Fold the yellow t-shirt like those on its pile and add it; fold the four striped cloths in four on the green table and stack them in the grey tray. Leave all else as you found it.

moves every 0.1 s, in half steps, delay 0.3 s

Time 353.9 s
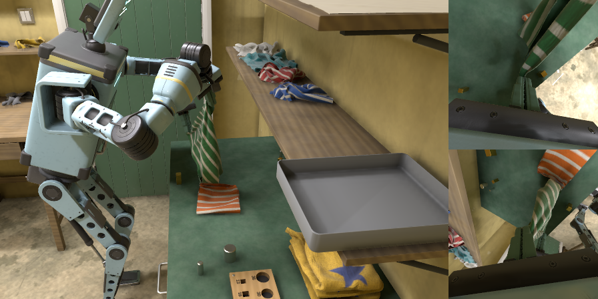C528 R491610541520587545431545443002e441605465 L466653579527589462432490427002e444617676

hold
hold
hold
hold
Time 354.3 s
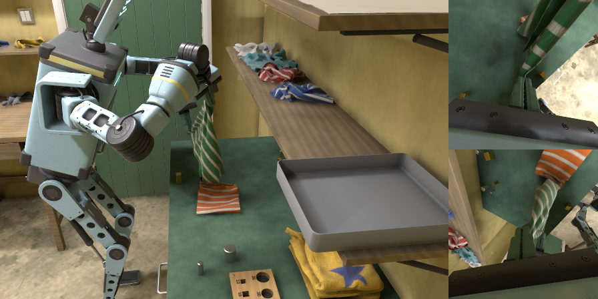C528 R490609538520587546429545445002e439605463 L466652578528588462429492430002e444616675

hold
hold
hold
hold
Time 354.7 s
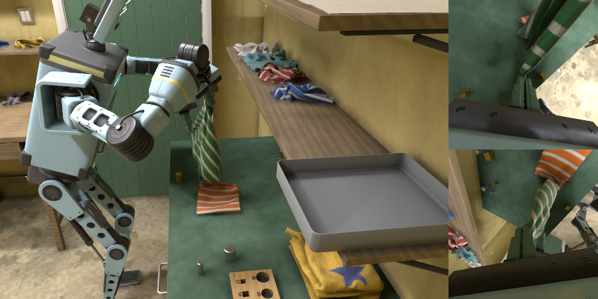C528 R490609538520587546429545445002e439605463 L466652578528588462429492430002e444616675

R500500502 L500500502
L500500504 B500499500
R500500504 L499500506 B500498500
R500500504 L499500506 B500497500
R499500506 L499500506 B500496500
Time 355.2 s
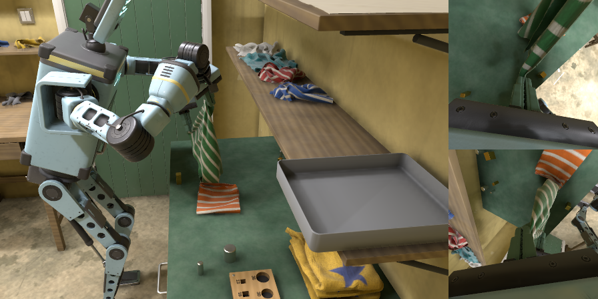C528 R490609539520587546429545445002e440605463 L466652579528588462429492430002e444616676

R499500508 L499500508 B500496500
R499500510 L499500510 B500495500
R499498512 L499500512 B500494500
R498498514 L499500512 B500493500
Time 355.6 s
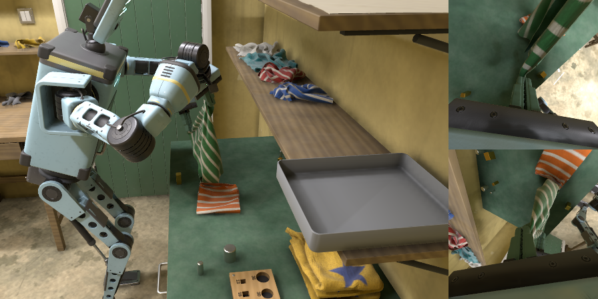C528 R490609538520587546429545445002e440605463 L466652579528588462429492430002e444616676

R498500514 L498502514 B500493500
R496500516 L498502518 B500492500
R496500518 L496500518 B500491500
R498500520 L496500518 B500491500
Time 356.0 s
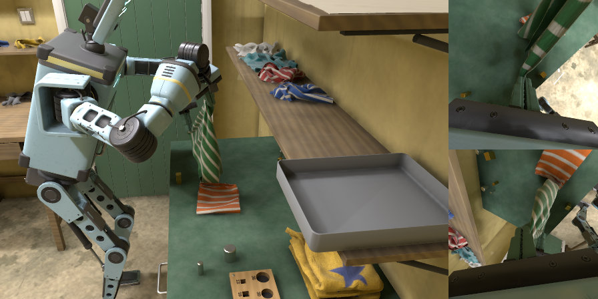C528 R490609539520587546429545445002e442605462 L466652579528588462429492430002e443616675

R498500520 L498500520e492492519 B500490500
R498498522 L500500522 B500489500
R498498522 L497500524 B500488500
R497500524 L495500524 B500488499
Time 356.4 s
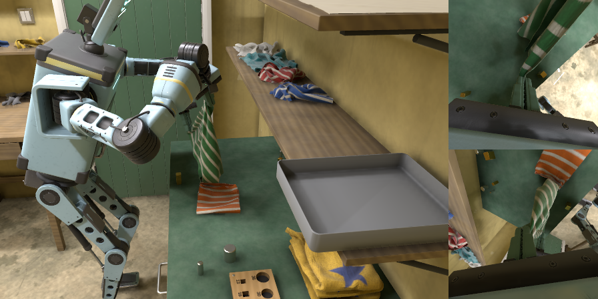C528 R490609539520587546429545445002e444604460 L466652579528588462429492430002e442617675

R497500524 L497500526502500500500 B500488499
R497500526 L497500526 B500487500
R497500528 L497500528 B500486500
R497500528 L497502528 B500486500
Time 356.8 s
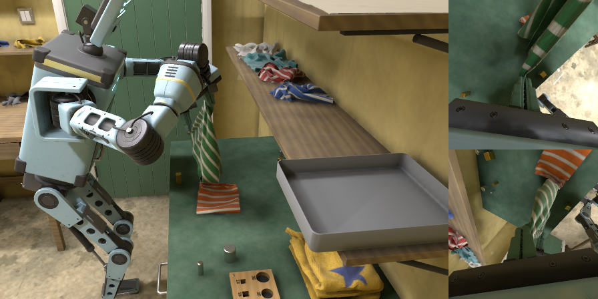C528 R490609538520587545429545445002e447604458 L466652579528588462429492430002e440616675

R497498528 L497500528 B500486500
R497498530 L497500532 B500485500
R497500532 L497500532 B500484500
R497500530 L497502530 B500484500
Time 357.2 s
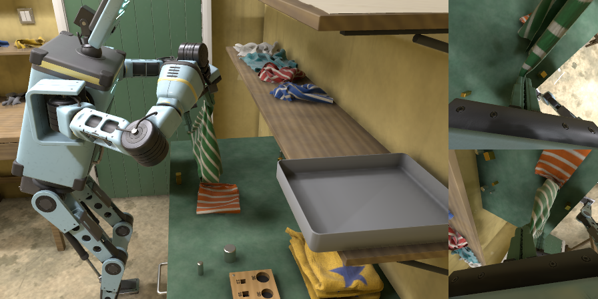C528 R490609538520587545429545445002e451604456 L466652579528588462429492430002e437616675

R497500530 L497500530 B500484500
R496500534 L496500534 B500484500
R496500536 L496500534 B500484500
R496498534 L496500534 B500483499
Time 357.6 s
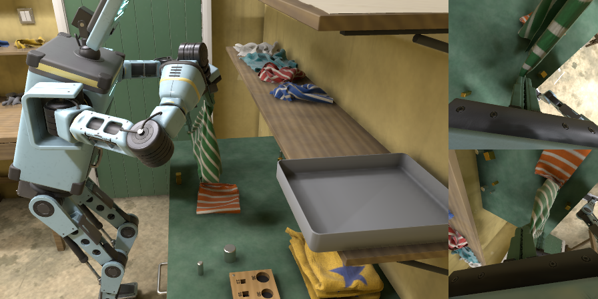C528 R490609538520587545429545446002e454603454 L466652579528588462429492430002e434616674

R497498532 L496500534e473492529 B500483499
R495500532 L496500534e473490527 B500483500
R494500534 L496500534 B500483500
R496500536 L496502536 B500483500
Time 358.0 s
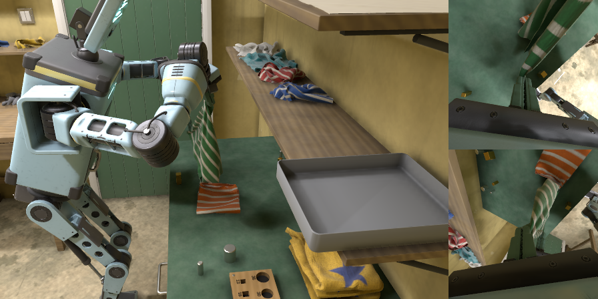C528 R490609539520587545429545446002e458602452 L466652579528588462429492430002e429615673

R498498534 L496500536 B500483500
R496500534 L496500534 B500482500
R494500534 L496500534 B500482500
R496500534e508490523 L496500534 B500483500
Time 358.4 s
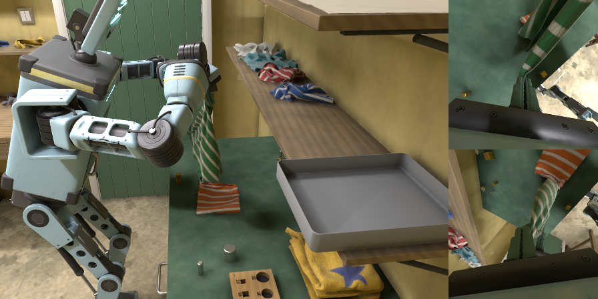C528 R490609539520587545429545446002e462601450 L466652579528588462429492430002e424614671

R496498534 L496500534 B500483500
R496498536 L496500534 B500483500
R496500534 L496502534 B500484500
R497500532 L497502532 B500484499
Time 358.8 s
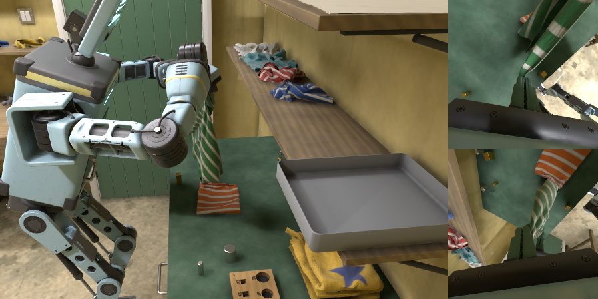C528 R490609538520587545429545446002e465600448 L466652579528588462429492430002e418614669

R497500532 L496500534 B500484499
R497500530 L497500532 B500484500
R497498530 L497500530 B500484500
R497498530 L497500530 B500485500
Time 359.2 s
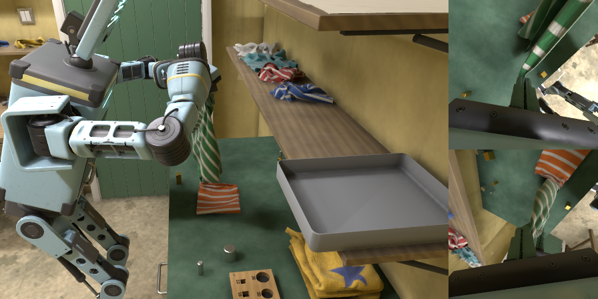C528 R490609539520587545429545446002e467598447 L466652579528588462429492430002e412613666

R497500530 L497500530 B500486500
R497500530 L497500530 B500486500
R497500528 L497500528 B500486500
R497500526 L497500526 B500486500
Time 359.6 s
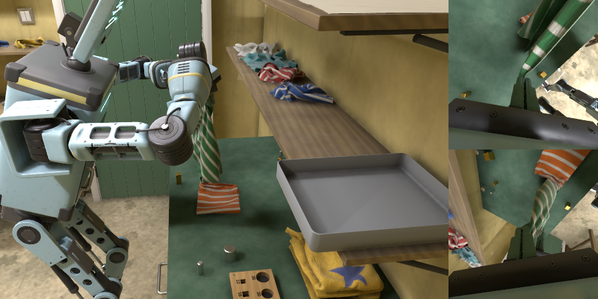C528 R490609538520587545429545446002e469597446 L466652579528588462429492430002e406612662

R497500524 L497500526 B500487500
R497498524 L497500524 B500488500
R495498524 L497502524 B500489500
R498500522 L497502524 B500489499
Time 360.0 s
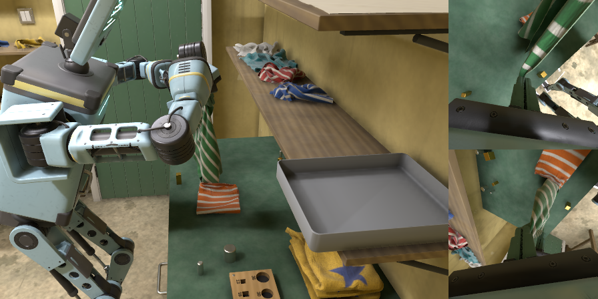C528 R490609538521587545429545446002e470596446 L466652579528588462429492430002e401611658

R498500520 L498500522 B500489499
R498498518 L498500518 B500490500
R498498518 L498500518 B500491500
R498500518 L498500518 B500492500
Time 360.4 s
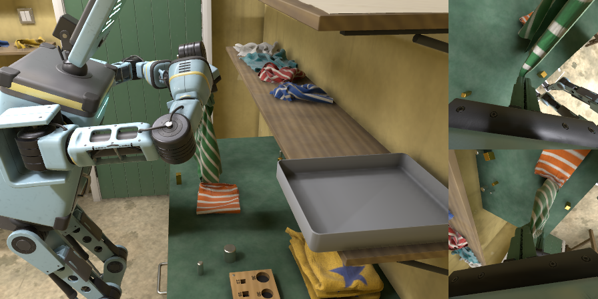C528 R490609538521587545429545446002e471596445 L466652579528588462429492430002e397610655

R498500516 L498500516 B500493500
R499500514 L499500514 B500493500
R499500512 L499500512 B500494500
R499500510 L499502510 B500495500
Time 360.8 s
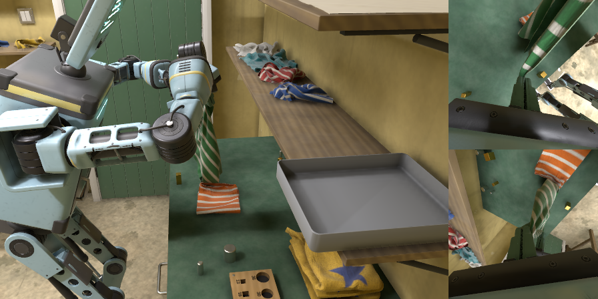C528 R490609538521587545429545446002e471595445 L466652579528588462429492430002e395609651

R499500510 L499502510 B500495500
R499500508 L499500510 B500496500
R499500506 L499500506 B500497500
L500500504 B500498500
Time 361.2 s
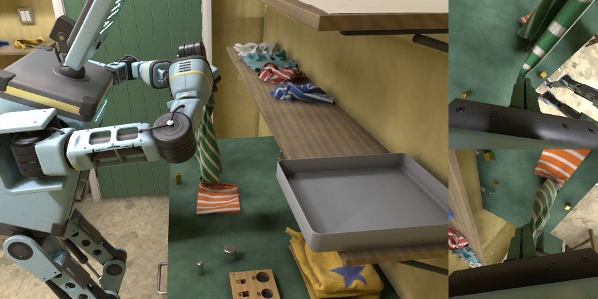C528 R490609538521587545429545446002e472594444 L467652579528588462429492430002e393609649

R500500504
L500500502 B500499500
hold
hold
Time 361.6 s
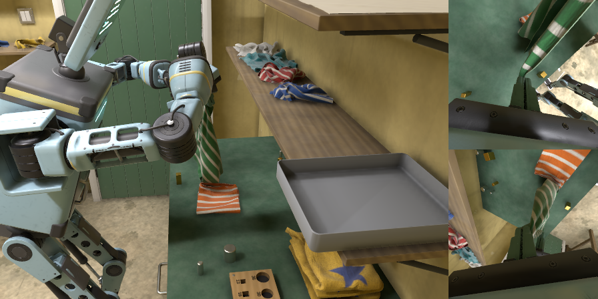C528 R490609538521587545429545446002e472594444 L466652579528588462429492430002e392608648

hold
hold
hold
R501500492 L500496496500502500500
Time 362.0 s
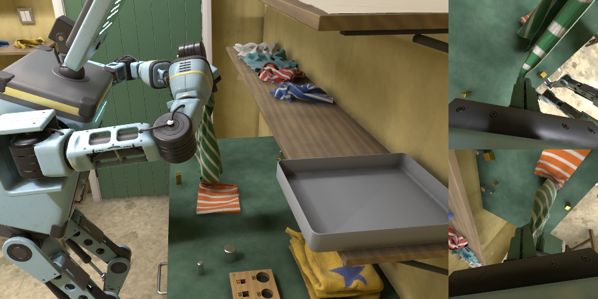C528 R490609538521587545429545446002e472594444 L467652578528588462429492430002e391608648

R502500484500502500500 L503490490502504498500
R504500476500504502500 L505486486504508496500
R505500468500506502500 L506482483504510496500
R506502460500508502500 L506478477504512496500
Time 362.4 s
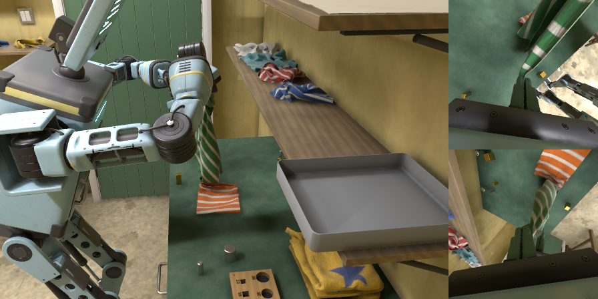C528 R490609537521587545429545446002e472594444 L467652578527588462428492431002e392608648

R505502454500508504500 L507474473505516494500
R507500450500508504500 L507474471505516494500
R507500450500508504500 L505474470507516495500
R505500450500508504500 L505476468507516495500
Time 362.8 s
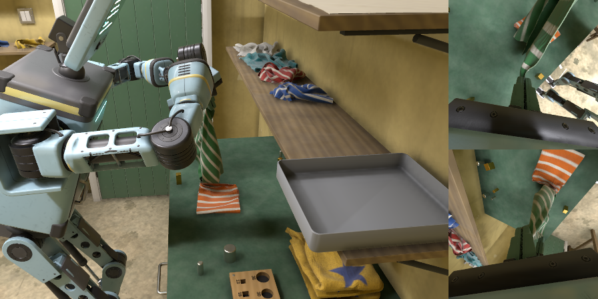C528 R491609530522587544426544450002e472595438 L468647574527589463423497436002e396609647

R505502450500508502500 L505478468507516495500
R505502450500508502500 L505482470507518495500
R505502450500508504500 L505484470505518494500
R505504450498508504500 L505484470507516493500
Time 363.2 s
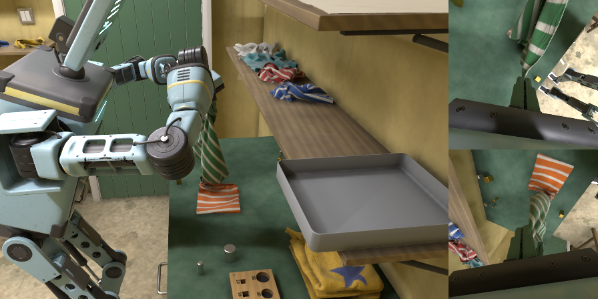C528 R493609519522588542422542454002e471597429 L469642567526590464416503446002e404608644

R503506452498510502500 L503484468509516491500
R499508452498510500500 L501486468509516491500
R495512451498510500500 L501488470507514491500
R493514453498508502500 L501490472507514493500
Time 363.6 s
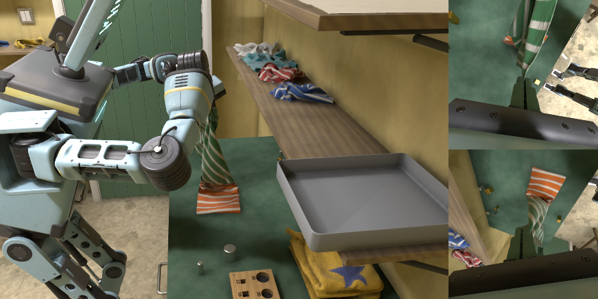C528 R494610508523589540418540459002e469598420 L470638560526590466410510458002e412608641

R491516455498508502500 L501490472509516493500e530488483
R489518455498510502500 L501490472509516491500
R485518454498510502500 L501492472509516491500
R480516458498510502500 L499494474509516491500
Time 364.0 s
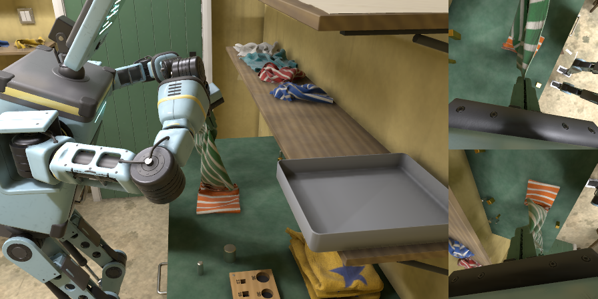C528 R492613497526589537416539464002e467600411 L470636554528590468407518469002e419607637

R476518461498510502500 L499496476509516493500
R469518467496510500500 L498496480507512493500
R465518470496510500500 L498496482505510494500
R463516474498508500500 L494496483504510496500
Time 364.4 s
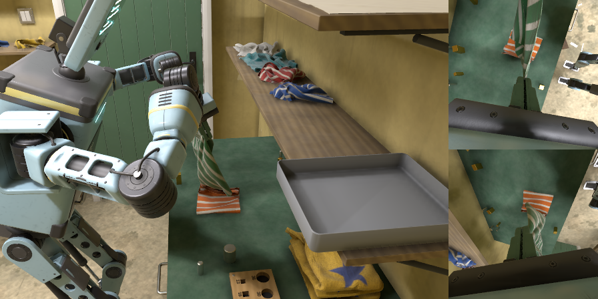C528 R489617488528590534413538470002e463602402 L470634548530591471405526482002e425605633

R460514476498508500500 L493498487506508497500
R464514480 L495498489504506496500
R469512487498504502500 L497500494502506496500
R477508494498504502500 L496500496502504496500
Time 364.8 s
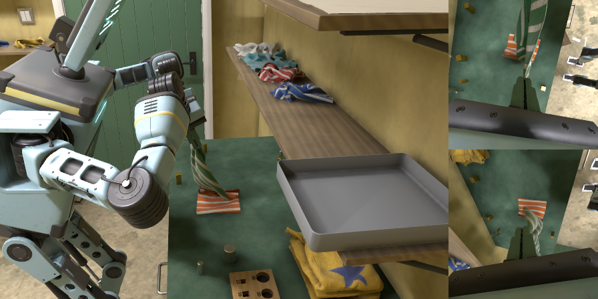C528 R481620481531590530411539475002e459604396 L469633544532591472405530491002e429604630

R484504496500504500500e495492493 L498500498502502498500
R492502497
hold
hold
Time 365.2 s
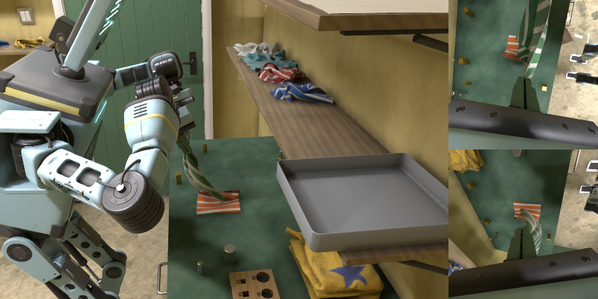C528 R475623479531591528410538477002e457604393 L469633542533590473406533495002e430604629

L500500500
hold
hold
hold
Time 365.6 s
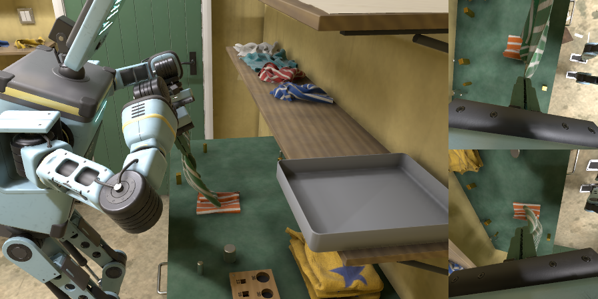C528 R474623478532591528410538478002e457603392 L469633542533591473406533495002e431603629

hold
hold
hold
hold
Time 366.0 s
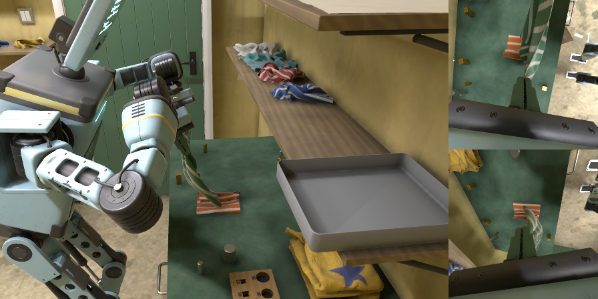C528 R474623478532591528410538478002e457603392 L469633542533591473406533495002e431603629

hold
hold
hold
hold
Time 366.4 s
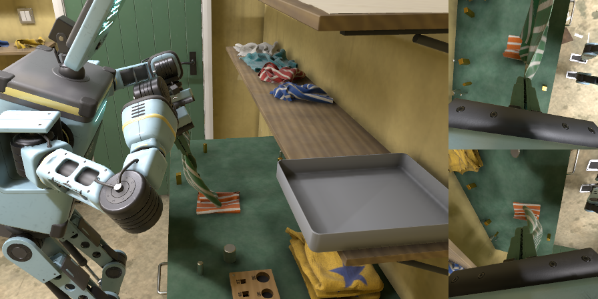C528 R474623478532591528410538478002e457603392 L469633542533591473406533495002e431603629

hold
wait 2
R500498504 L500498504
R501494508500498500500 L501496508
R501490514 L501494512
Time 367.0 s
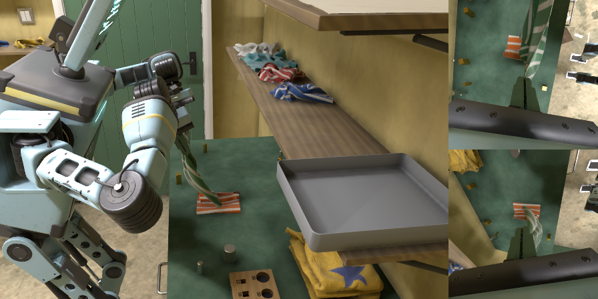C528 R474623478532591528410538478002e457603392 L469633542533591473406533495002e431603629

R500488518500496500500 L500494516498500502500
R501484524498496498500 L502492522498498502500
R503482528498496498500 L503490524498498502500
R501482530500494500500 L501488526498498502500
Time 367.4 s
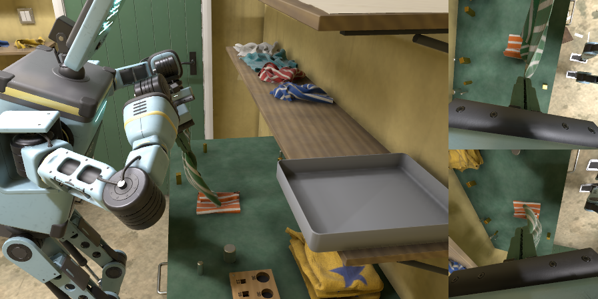C528 R474621481531591528411538477002e458603394 L469632544533591473406533495002e429603630

R501482528500494500500 L501488526498498502500
R501480526500494498500 L501488524500498502500
R501482528500494498500 L503488526500498502500
R503482528500494500500 L503488526498498502500
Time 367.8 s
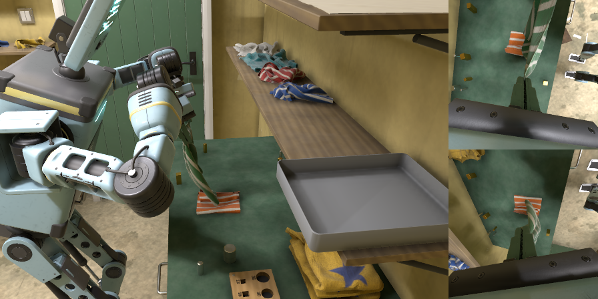C528 R475618487531591529412538473002e462600400 L469630550532591472405531492002e425603633

R503482528500494500500 L503490526498498502500
R501484524 L502492520498498502500
R500486520500496498500 L502492516
R501490514 L501494512
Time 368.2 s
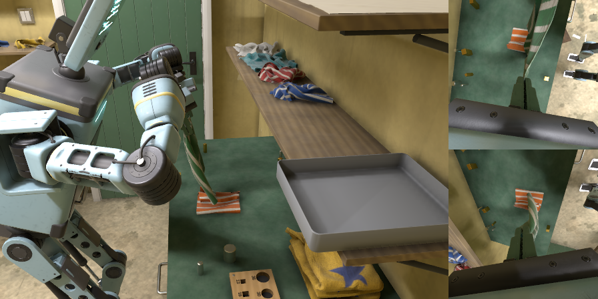C528 R475613493530591530413539468002e465597406 L470627556531591471405529490002e421602636

R501492510500498500500 L501496510500500502500
hold
L500498502
R500500500
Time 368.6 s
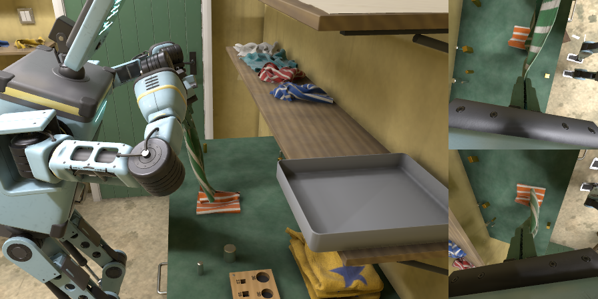C528 R475611497530590531415540466002e466595411 L470626559530591471405529490002e418602638

hold
hold
hold
hold
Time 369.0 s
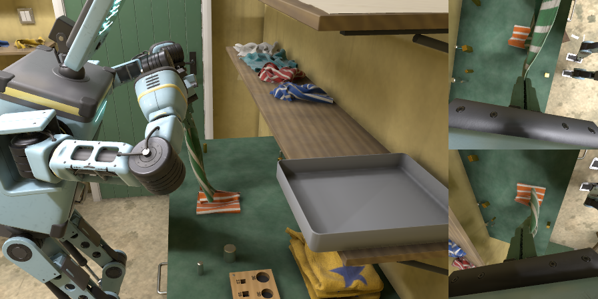C528 R475610497530590531415539466002e467595412 L470625559530591471405528489002e417602638

hold
hold
hold
hold
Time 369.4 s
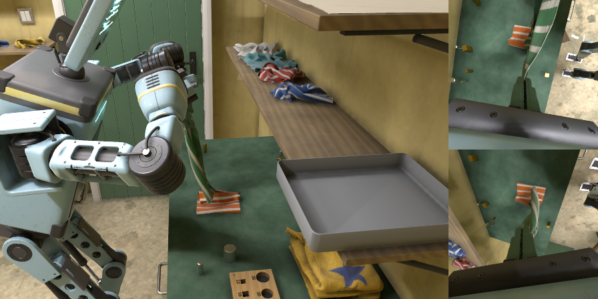C528 R475610497530590531415539466002e467595412 L470625559530591471405528489002e417602638

hold
hold
hold
hold
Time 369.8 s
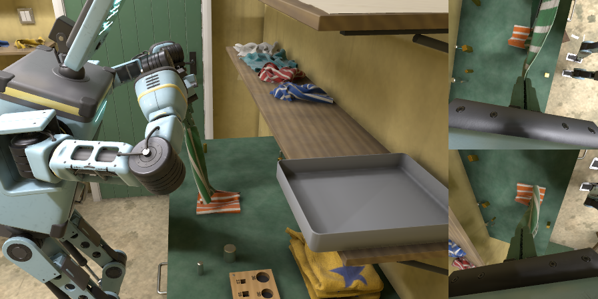C528 R475610497530590531415539466002e467595412 L470625559530591471405528489002e417602638

hold
hold
hold
hold
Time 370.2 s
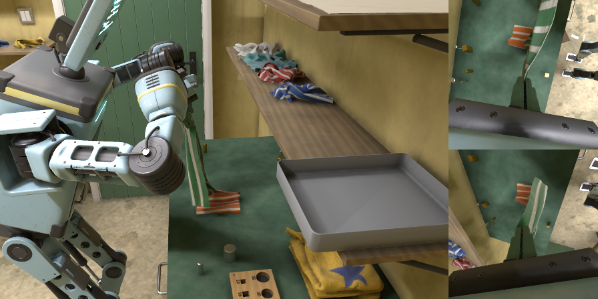C528 R475610497529590531415539466002e467595412 L470625559530591471405528489002e417602638

hold
hold
hold
hold
